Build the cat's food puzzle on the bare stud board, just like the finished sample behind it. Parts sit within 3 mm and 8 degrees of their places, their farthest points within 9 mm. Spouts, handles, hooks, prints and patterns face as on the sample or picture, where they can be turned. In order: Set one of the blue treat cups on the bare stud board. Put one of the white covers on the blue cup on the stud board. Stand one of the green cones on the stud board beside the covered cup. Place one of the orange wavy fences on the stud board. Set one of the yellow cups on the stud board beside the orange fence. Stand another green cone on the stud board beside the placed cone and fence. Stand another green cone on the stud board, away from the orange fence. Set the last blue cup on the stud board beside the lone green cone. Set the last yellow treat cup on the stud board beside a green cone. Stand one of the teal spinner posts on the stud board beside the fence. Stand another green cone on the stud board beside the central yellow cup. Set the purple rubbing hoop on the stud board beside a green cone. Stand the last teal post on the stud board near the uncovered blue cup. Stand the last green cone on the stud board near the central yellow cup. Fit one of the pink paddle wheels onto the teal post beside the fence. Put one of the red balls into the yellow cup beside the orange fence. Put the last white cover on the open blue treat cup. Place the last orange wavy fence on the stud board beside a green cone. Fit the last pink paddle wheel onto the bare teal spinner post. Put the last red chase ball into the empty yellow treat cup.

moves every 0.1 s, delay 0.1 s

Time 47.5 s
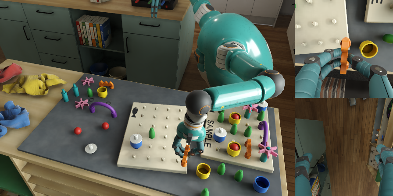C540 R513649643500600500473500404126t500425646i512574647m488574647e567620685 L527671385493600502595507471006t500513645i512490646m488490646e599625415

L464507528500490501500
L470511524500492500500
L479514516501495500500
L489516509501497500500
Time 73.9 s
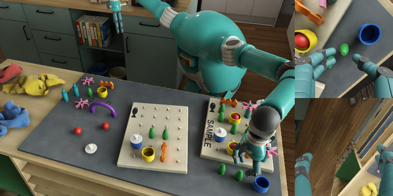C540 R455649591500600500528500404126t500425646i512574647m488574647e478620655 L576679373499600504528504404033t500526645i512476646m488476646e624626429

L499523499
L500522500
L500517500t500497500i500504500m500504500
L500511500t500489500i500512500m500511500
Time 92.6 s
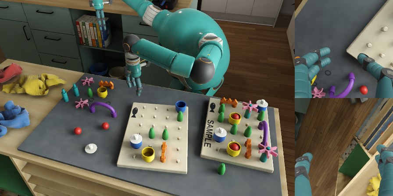C540 R425649601500600500528500404126t500425646i512574647m488574647e446620666 L478674479500600503544502410055t500537646i512464646m488464646e540626440

B528464500
B527465501
B525467501
B523469500
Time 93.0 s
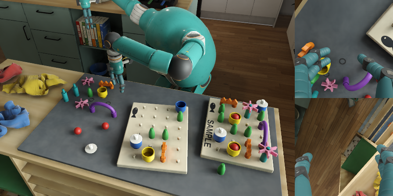C540 R406649607500600500528500404126t500425646i512574647m488574647e428620672 L459674485500600503544502410055t500537646i512464646m488464646e522626446

B520472500
B518476500
B515481500
B511486500
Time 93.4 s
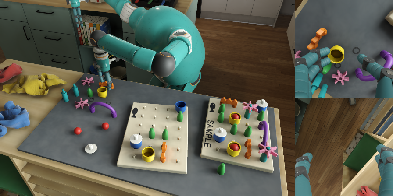C540 R392650612500600500528499404126t500425646i512574647m488574647e415620677 L446674490500600502544502410055t500537646i512464646m488464646e509626450

B507491500
B503496500
hold
hold
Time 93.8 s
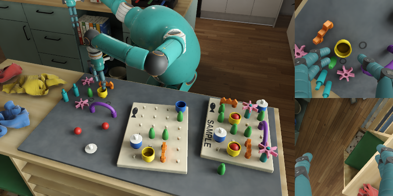C540 R388650613501600500528499404126t500425646i512574647m488574647e412620677 L442674491500600502544502410055t500537646i512464646m488464646e506626451

L500497501500500501500
L498496503
L498500503500501501500
L500505501
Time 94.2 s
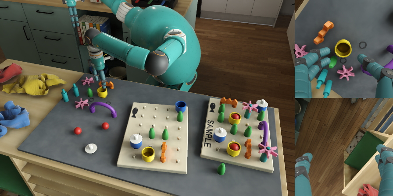C540 R389649613500600500528500404126t500425646i512574647m488574647e412620677 L442673491499600502544503410055t500537646i512464646m488464646e506625451

L501505500
hold
hold
hold
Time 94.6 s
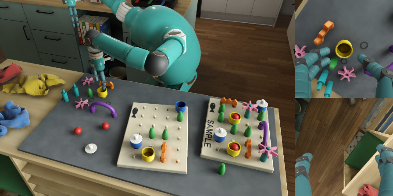C540 R389649613500600500528500404126t500425646i512574647m488574647e412620677 L442675491499600503543503410055t500537646i512464646m488464646e506626451

hold
L500505500
L499511500
L499518499500499500500
L499522499
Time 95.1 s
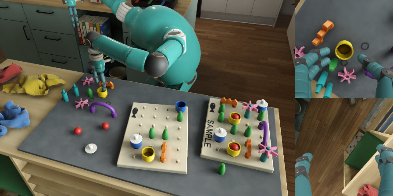C540 R389649613500600500528500404126t500425646i512574647m488574647e412620677 L441679491499600503543503410055t500537646i512464646m488464646e506628451

L500520499
L500516500t500496500i500504500m500504500
L500511500t500488500i500512500m500512500
L500507500t500488500i500512500m500512500
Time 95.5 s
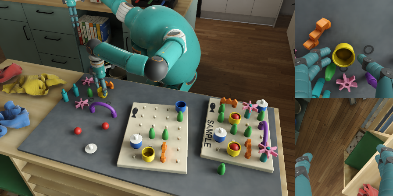C540 R389649613500600500528500404126t500425646i512574647m488574647e412620677 L441686491499600503544503410047t500532646i512468647m488468647e506632450

L500503500t500496499i500503500m500503500
Lt500488496i500508498m500507498
Lt500477491i500517495m500516495
Lt500471488i500522493m500522493
L500501500i500522493
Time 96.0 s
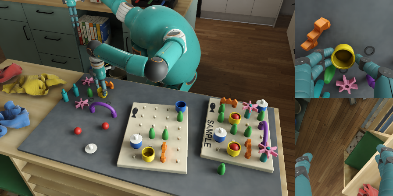C540 R389649613500600500528500404126t500425646i512574647m488574647e412620677 L441687491499600503544503410038t500527645i512472646m488473646e506632450

Lt500471488i500524492m500523492
L500499500t500472489
L501493499
L503486497
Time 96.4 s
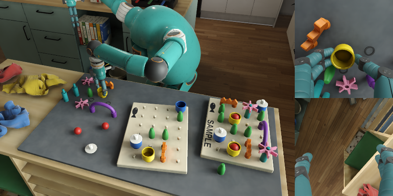C540 R389649613500600500528500404126t500425646i512574647m488574647e412620677 L442686491499600503544503410037t500527644i512473646m488473646e506632450

L508480492
L515478486e520486497
L524480478
L532485471
